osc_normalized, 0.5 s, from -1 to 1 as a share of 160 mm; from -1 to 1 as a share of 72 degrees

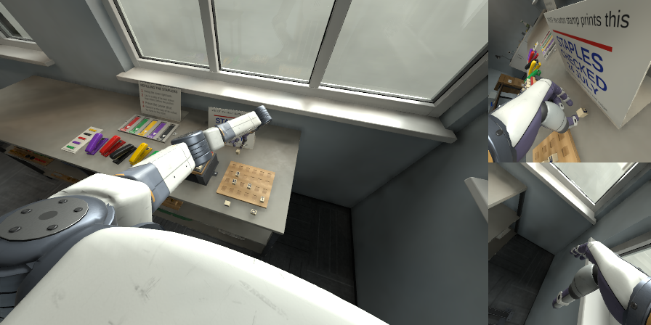R 347 -472 304, 0 0 -100, 100 0 0, 96, tips 15 -12 123, 21 106 124, 4 106 125, -13 107 122, -28 104 102. L 638 273 59, -17 0 -99, -2 -100 0, 12, tips 15 -28 124, 16 -65 125, 6 -44 74, -10 -40 66, -21 -39 59. Base. Head 22 53. Camera 120 27 675, 56 23 -80, 38 -93 0

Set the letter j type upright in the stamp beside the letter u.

[0.000, 0.000, 0.000, 0.000, 0.000, 0.000, -1.00, 0.000, 0.000, 0.000, 0.000, 0.000, 0.000, 0.000, 0.000, 0.000, 0.000, 0.000, 0.000, 0.000, 0.000, 0.000, -0.001, 0.000, -0.024, 0.003, 0.003, 0.009, 0.75, 0.000, 0.000, 0.000, 0.000, 0.000, 0.000, 0.000, 0.000, 0.000, 0.000, 0.000, 0.000, 0.000, 0.000, 0.000, 0.000, 0.000, 0.000, 0.000, 0.000]
